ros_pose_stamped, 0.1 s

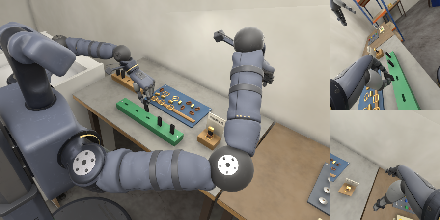R 579 -321 333, 0 0 -100, 100 0 0, 96, tips 15 -12 123, 21 106 124, 4 106 125, -13 107 122, -28 104 102. L 453 46 111, 2 -17 -98, -18 97 -18, 6, tips 15 -31 124, 16 -59 125, 7 -45 62, -11 -43 56, -22 -42 51. Base. Camera -74 -611 802, 53 54 -66, 73 -68 3
right_pose: {position: {x: 0.5793, y: -0.3209, z: 0.3327}, orientation: {x: -0.707, y: -0.707, z: 0.000, w: 0.000}}
right_gripper: {position: 0.0960}
right_thumb: {thumb_x: 0.0149, thumb_y: -0.0120, thumb_z: 0.1231}
right_index: {index_x: 0.0211, index_y: 0.1057, index_z: 0.1242}
right_middle: {middle_x: 0.0039, middle_y: 0.1063, middle_z: 0.1253}
right_ring: {ring_x: -0.0125, ring_y: 0.1067, ring_z: 0.1216}
right_little: {little_x: -0.0281, little_y: 0.1044, little_z: 0.1022}
left_pose: {position: {x: 0.4529, y: 0.0465, z: 0.1112}, orientation: {x: -0.093, y: 0.992, z: -0.088, w: 0.004}}
left_gripper: {position: 0.0064}
left_thumb: {thumb_x: 0.0153, thumb_y: -0.0308, thumb_z: 0.1242}
left_index: {index_x: 0.0157, index_y: -0.0590, index_z: 0.1253}
left_middle: {middle_x: 0.0067, middle_y: -0.0454, middle_z: 0.0625}
left_ring: {ring_x: -0.0106, ring_y: -0.0427, ring_z: 0.0559}
left_little: {little_x: -0.0222, little_y: -0.0418, little_z: 0.0507}
base: {forward: 0.0000, left: 0.0000, turn_left: 0.000}

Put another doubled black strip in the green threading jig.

right_pose: {position: {x: 0.5792, y: -0.3206, z: 0.3331}, orientation: {x: -0.707, y: -0.707, z: 0.000, w: 0.000}}
left_pose: {position: {x: 0.4490, y: 0.0364, z: 0.0990}, orientation: {x: -0.059, y: 0.994, z: -0.096, w: 0.005}}
left_gripper: {position: 0.0000}
left_thumb: {thumb_x: 0.0169, thumb_y: -0.0454, thumb_z: 0.1199}
left_index: {index_x: 0.0181, index_y: -0.0459, index_z: 0.1206}
left_ring: {ring_x: -0.0103, ring_y: -0.0426, ring_z: 0.0560}
left_little: {little_x: -0.0216, little_y: -0.0414, little_z: 0.0508}
